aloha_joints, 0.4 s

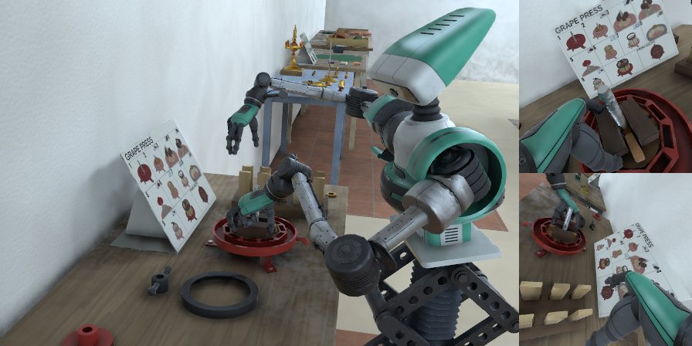R joints 81 90 -63 89 119 -76 -49, 463 -461 191, -3 3 -100, 68 73 0, 96, tips 15 -12 123, 24 105 125, 7 105 125, -10 40 66, -22 39 59. L joints 63 24 -67 115 33 -82 68, 455 -76 82, -5 -23 -97, -97 24 0, 79, tips 15 -1 124, 24 -95 125, 7 -96 125, -10 -41 56, -22 -42 51. Torso joints 215. Base. Camera 565 1303 697, -8 -94 -32, -100 7 4
[1.108, 0.416, -1.172, 2.012, 0.582, -1.424, 1.192, 0.83, 0.015, -0.001, 0.124, 0.024, -0.095, 0.125, 0.007, -0.096, 0.125, -0.010, -0.041, 0.056, -0.022, -0.042, 0.051, 1.415, 1.573, -1.099, 1.545, 2.075, -1.320, -0.862, 1.00, 0.015, -0.012, 0.123, 0.024, 0.105, 0.125, 0.007, 0.105, 0.125, -0.010, 0.040, 0.066, -0.022, 0.039, 0.059, 0.215, 0.000, 0.000, 0.000]

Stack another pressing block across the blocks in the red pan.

[1.111, 0.414, -1.169, 2.014, 0.586, -1.428, 1.192, 0.97, 0.015, 0.008, 0.124, 0.024, -0.102, 0.125, 0.007, -0.102, 0.125, -0.010, -0.040, 0.063, -0.022, -0.040, 0.055, 1.328, 1.609, -1.138, 1.413, 1.987, -1.083, -0.562, 1.00, 0.015, -0.012, 0.123, 0.024, 0.105, 0.125, 0.006, 0.106, 0.125, -0.010, 0.040, 0.066, -0.021, 0.039, 0.060, 0.215, 0.000, 0.000, 0.000]
